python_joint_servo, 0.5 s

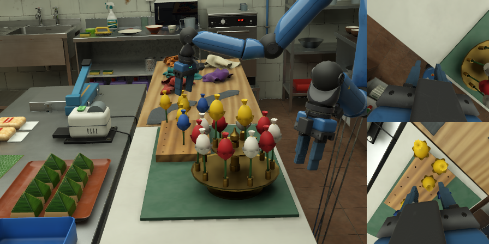R joints 2 34 71 -6 -97 37, 660 -261 201, 13 -11 -99, -64 -76 0, 54. L joints 52 1 122 6 -109 -19, 333 502 218, 21 12 -97, 50 -87 0, 38. Torso joints 842. Base. Camera 605 1625 738, 3 -94 -34, -100 -2 -4
right.servo_j([0.038, 0.597, 1.232, -0.103, -1.690, 0.643])
right.gripper.move(0.054)
left.servo_j([0.901, 0.019, 2.123, 0.097, -1.911, -0.336])
left.gripper.move(0.038)
torso.move(0.842)
base.move(0.000, 0.000, 0.000)

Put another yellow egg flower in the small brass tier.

right.servo_j([0.036, 0.589, 1.194, -0.105, -1.644, 0.648])
